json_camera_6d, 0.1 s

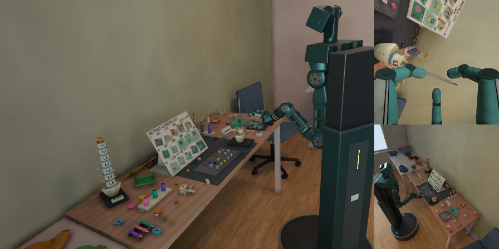R 406 -47 1818, -81 -8 58, -9 -96 -25, 46, tips 0 -32 136, 27 16 136, -27 16 136. Base. Camera 841, -12 -94 -33
{"arm": {"position": [0.406, -0.047, 1.818], "rotation": [-0.581, 0.254, -0.773, -0.090, -0.964, -0.249], "gripper": 0.046, "thumb": [0.000, -0.032, 0.136], "index": [0.027, 0.016, 0.136], "middle": [-0.027, 0.016, 0.136]}, "base": [0.000, 0.000, 0.000]}

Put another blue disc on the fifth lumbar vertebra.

{"arm": {"position": [0.406, -0.047, 1.818], "rotation": [-0.582, 0.254, -0.773, -0.090, -0.964, -0.249], "gripper": 0.047, "thumb": [0.000, -0.032, 0.137], "index": [0.027, 0.016, 0.136], "middle": [-0.027, 0.016, 0.136]}, "base": [0.000, 0.000, -0.118]}
